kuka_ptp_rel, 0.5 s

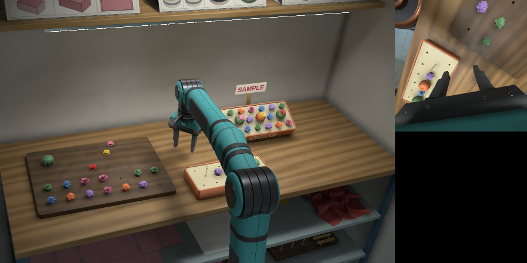R joints -4 6 90 0 84 39, 716 50 149, 0 0 -100, 57 82 0, 55. Base. Camera -756 440 1190, 81 -24 -54, -22 -97 10

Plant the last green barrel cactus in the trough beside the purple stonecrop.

PTP_REL {A1 -9.06, A2 4.50, A3 -4.45, A4 -0.02, A5 -0.09, A6 9.07}
